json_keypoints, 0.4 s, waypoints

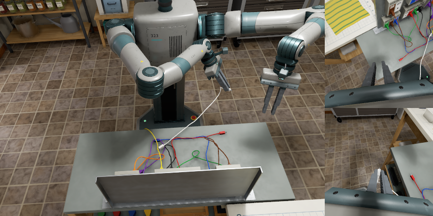R 279 289 117, 21 52 -83, 93 -36 1, 11. L 527 390 226, 29 -11 -95, -34 -94 0, 22. Base. Camera 1130 -25 1002, -64 -1 -77, 4 100 -5
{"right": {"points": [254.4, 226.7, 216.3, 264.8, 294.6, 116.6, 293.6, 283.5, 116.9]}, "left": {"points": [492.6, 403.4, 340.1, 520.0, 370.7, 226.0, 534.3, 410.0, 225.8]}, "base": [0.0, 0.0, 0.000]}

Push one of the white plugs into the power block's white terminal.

{"right": {"points": [254.8, 228.1, 218.2, 269.7, 295.8, 119.8, 288.5, 288.9, 119.9]}, "left": {"points": [492.7, 403.3, 339.9, 520.1, 370.7, 225.8, 534.4, 410.0, 225.7]}, "base": [0.1, 0.0, 0.000]}
